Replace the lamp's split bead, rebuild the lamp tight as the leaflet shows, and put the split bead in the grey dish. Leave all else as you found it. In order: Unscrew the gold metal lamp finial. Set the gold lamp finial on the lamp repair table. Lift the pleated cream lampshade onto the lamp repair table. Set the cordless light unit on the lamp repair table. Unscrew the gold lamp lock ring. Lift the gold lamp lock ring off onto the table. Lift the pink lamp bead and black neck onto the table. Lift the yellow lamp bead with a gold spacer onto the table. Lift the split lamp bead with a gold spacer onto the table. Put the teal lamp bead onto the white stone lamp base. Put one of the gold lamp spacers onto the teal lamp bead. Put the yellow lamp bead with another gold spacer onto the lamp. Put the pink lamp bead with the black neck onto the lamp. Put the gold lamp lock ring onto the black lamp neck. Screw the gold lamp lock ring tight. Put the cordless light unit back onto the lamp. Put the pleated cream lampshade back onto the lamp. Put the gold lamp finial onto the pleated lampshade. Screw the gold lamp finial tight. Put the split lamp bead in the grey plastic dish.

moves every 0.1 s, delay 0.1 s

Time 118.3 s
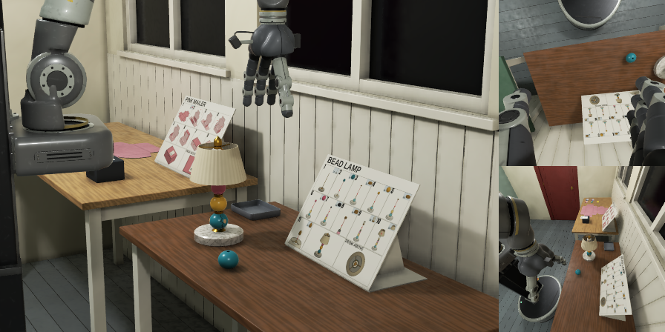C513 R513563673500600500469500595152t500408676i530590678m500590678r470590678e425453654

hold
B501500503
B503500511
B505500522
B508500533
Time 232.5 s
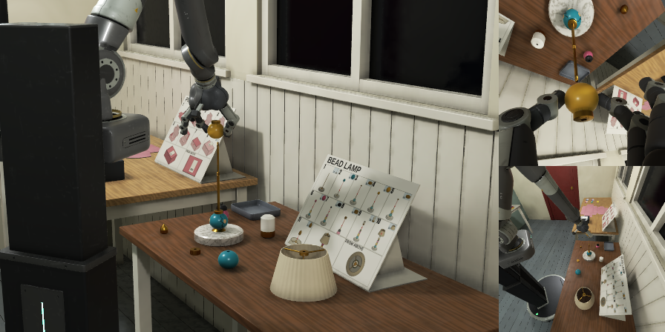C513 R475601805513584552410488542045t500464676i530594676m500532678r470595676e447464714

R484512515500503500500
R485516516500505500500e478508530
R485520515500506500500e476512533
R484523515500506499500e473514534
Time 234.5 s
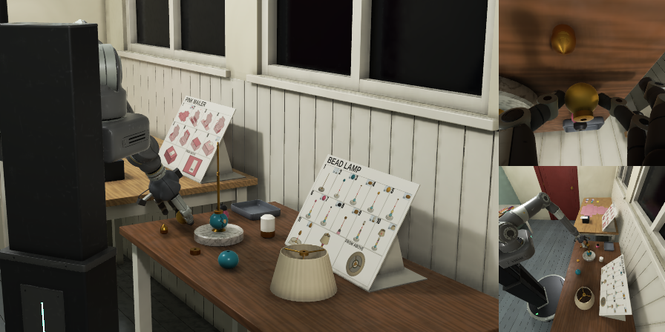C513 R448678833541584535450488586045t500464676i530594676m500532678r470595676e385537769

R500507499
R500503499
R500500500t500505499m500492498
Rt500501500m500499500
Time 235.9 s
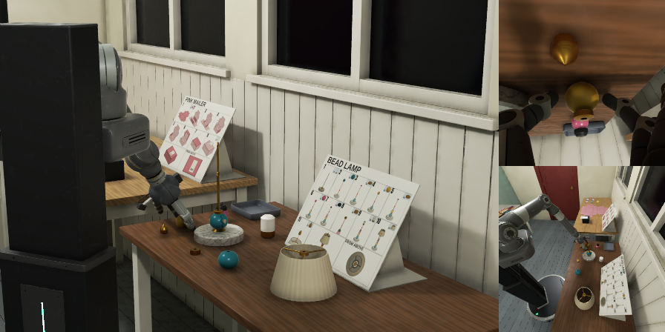C513 R448681833541584536450488586069t500451675i530621661m500543678r470620661e385539769

R501474500t500504500r500503497
R501468497t500501500i500505496m500503500
R503467489
R507473477t500499500i500502498m500503500
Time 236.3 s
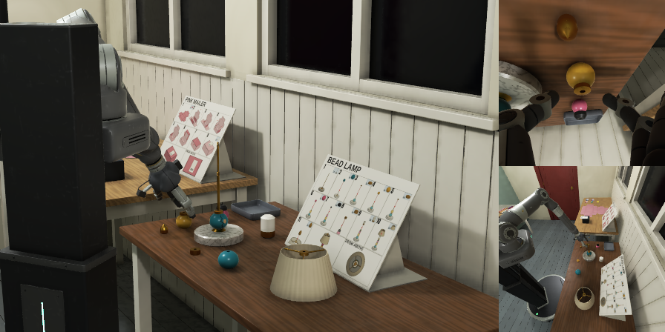C513 R449667830541584536450488586069t500452675i530624657m500544678r470624657e386524767

R511482464499499500500e528464496
R514490455499496500500e541467497
R515497454500490500500
R513501457500485500500
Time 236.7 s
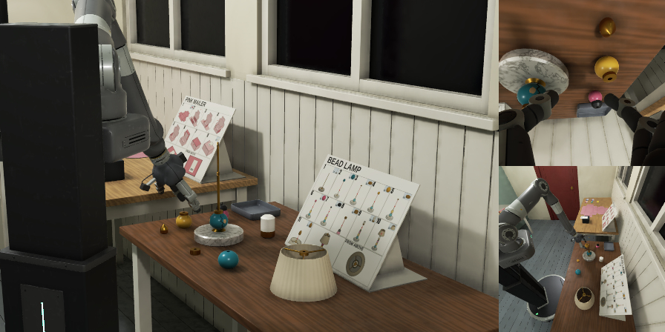C513 R454661815539584538445488583071t500452675i530624657m500546678r470624657e397512765

R513503462500484500500
R513505465500483501500
R513506467500483501500
R515507468500483501500
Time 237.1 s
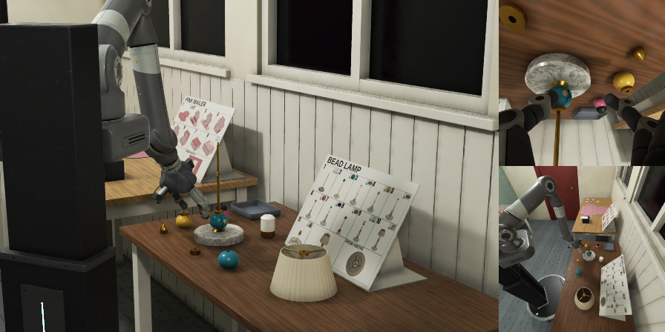C513 R459662798529584546426488567071t500452675i530624657m500546678r470624657e422507764

R518509469500483500500
R520511476500485500500
R521511489500488501500
R518510500500492501500
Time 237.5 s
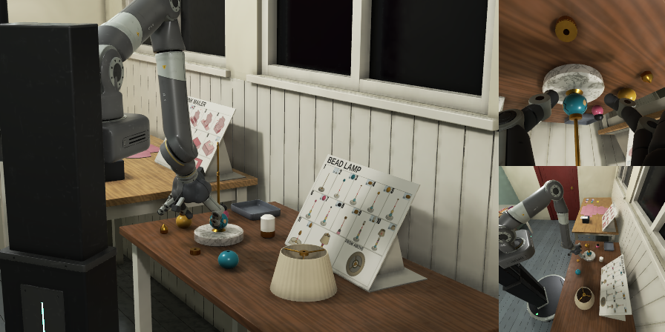C513 R466666787517584552413488547071t500452675i530624657m500546678r470624657e440510761

R513506508500495500500
R507503508499497500500
hold
hold
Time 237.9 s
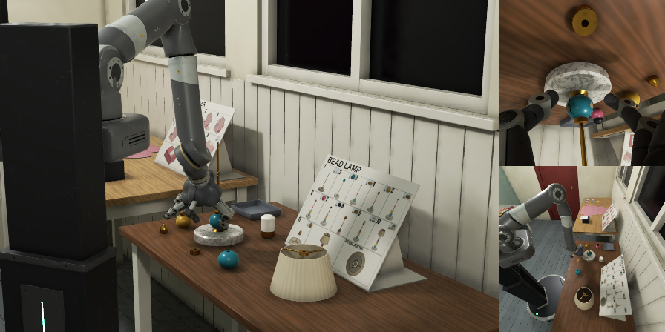C513 R471669789512584552409488540071t500452675i530624657m500546678r470624657e447513760

R500500500
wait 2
R502501505
R504502512
R507504518
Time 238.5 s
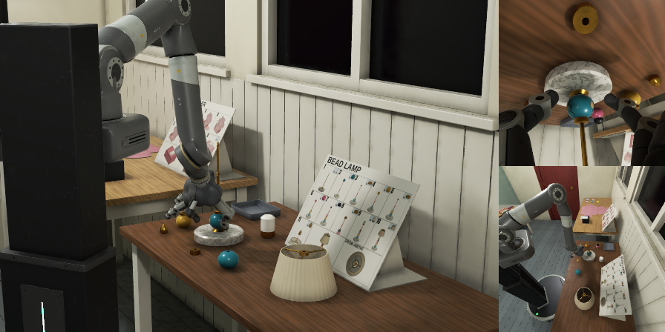C513 R472669790513584552409488541071t500452675i530624657m500546678r470624657e447513760

R510505522
R510504521
R507503517
R505502512
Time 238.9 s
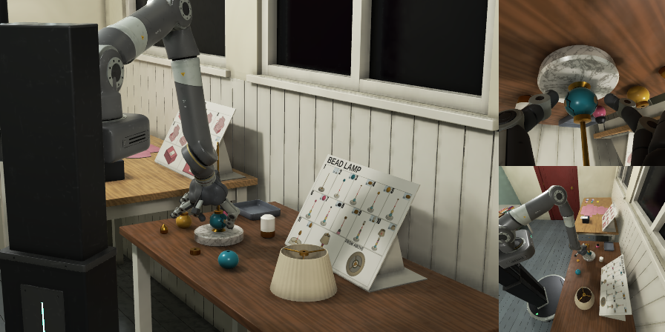C513 R475671799513584552409488541071t500452675i530624657m500546678r470624657e448516760

R504502509t500504500m500496500
R502501505t500512500m500488500
hold
R500499500501499500500t500512500m500488500
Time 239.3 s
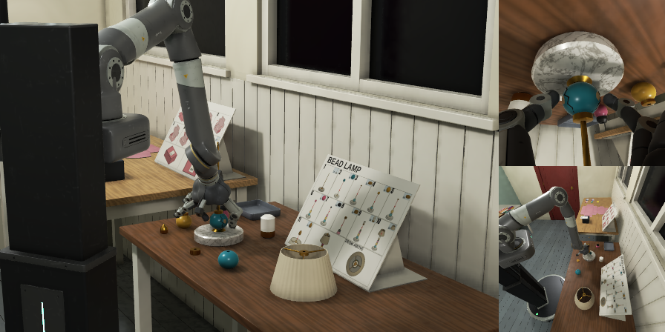C513 R477672803512584552409488541064t500455676i530624657m500542678r470624657e448517761

Rt500499500m500499500
R500500500500500500500t500502499i500497502m500495498r500497503
Rt500506498i500493506m500489497r500493506
Rt500509498i500493506m500487496
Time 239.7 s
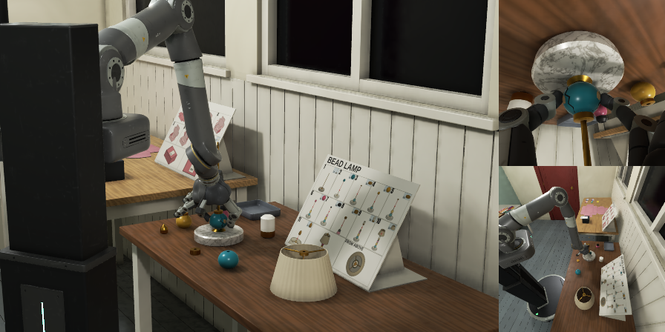C513 R477672803512584553409488540054t500459676i530623658m500537678r470624657e449517760

Rt500511498i500492506m500486497r500492506
R501498500i500492506r500492506
R500493500i500492506r500492506
R500485499i500492505r500492505
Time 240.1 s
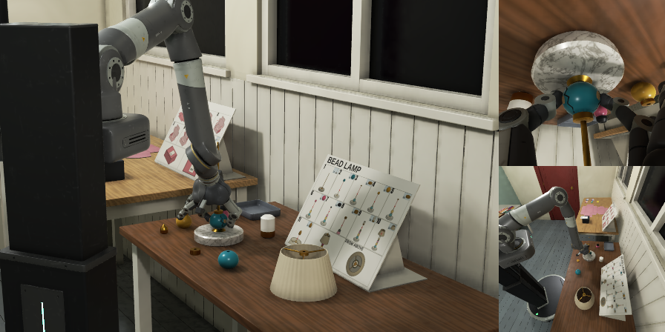C513 R477672803512584553409488540051t500460675i530614665m500535677r470615665e449517760

R500474499i500492505r500492505
R500465499i500492505r500492505
R500457500i500492505r500492505
R500453500i500493504r500493504
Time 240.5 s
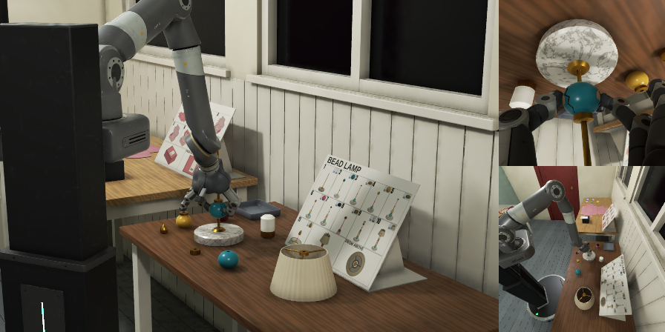C513 R477661803512584553409488540051t500461675i530605671m500535678r470606671e447507757

R500453500i500496502
R500453500
R500453500
R500453500i500498500r500498501
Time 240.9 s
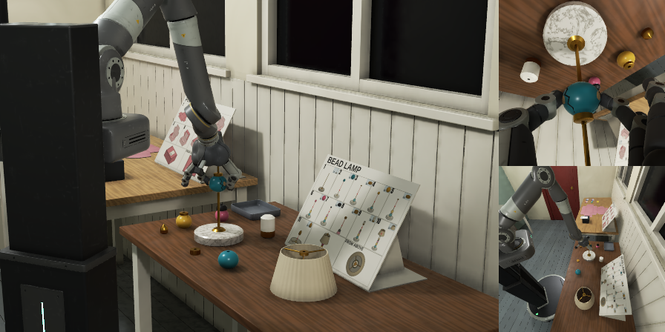C513 R477637803513584553409488540051t500461675i530599675m500536678r470599675e444484742

R500453500
R500453501
R500455501i500498501
R500459500
